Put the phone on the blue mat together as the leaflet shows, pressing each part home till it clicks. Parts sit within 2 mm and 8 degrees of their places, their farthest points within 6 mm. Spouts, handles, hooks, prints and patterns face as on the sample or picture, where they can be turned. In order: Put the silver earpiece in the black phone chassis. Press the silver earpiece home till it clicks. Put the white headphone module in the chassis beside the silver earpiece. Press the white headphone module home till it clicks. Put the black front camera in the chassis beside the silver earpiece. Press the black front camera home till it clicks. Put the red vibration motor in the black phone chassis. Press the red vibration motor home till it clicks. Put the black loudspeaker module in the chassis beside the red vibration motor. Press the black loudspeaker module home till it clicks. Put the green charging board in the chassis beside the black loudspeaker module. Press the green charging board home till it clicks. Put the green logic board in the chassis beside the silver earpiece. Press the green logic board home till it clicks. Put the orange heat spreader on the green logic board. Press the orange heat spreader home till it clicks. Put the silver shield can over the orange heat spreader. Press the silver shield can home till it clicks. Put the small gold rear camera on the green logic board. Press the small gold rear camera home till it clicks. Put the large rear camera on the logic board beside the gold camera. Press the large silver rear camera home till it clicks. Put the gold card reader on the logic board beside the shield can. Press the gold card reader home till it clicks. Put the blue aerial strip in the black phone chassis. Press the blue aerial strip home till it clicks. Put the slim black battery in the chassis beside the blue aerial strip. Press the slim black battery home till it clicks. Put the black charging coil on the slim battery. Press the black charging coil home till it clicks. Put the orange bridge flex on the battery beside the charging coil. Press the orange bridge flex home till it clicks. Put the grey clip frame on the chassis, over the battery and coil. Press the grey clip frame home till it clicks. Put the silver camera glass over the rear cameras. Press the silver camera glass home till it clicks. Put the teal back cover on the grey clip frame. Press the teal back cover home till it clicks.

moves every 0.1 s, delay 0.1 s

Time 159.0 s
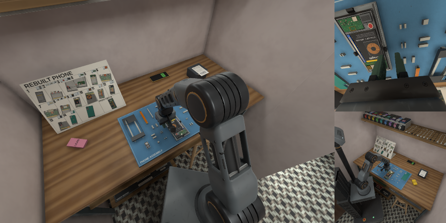C552 R489660353501600500415501448024e521552298 E510553

R460496520
R460499519
R460502519
R460505520
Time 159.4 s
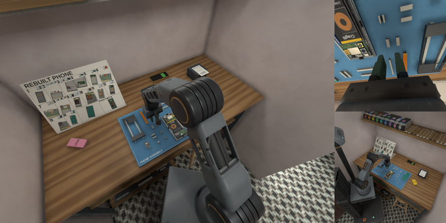C552 R472660361501600500415501448024e512561303 E510553

R462508519
R472510514
R483509508
R493505504
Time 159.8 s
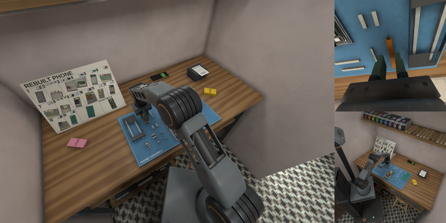C552 R461663367501600500415501448024e505571308 E510553

R498502502
hold
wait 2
R500504500500501501500
R501509500
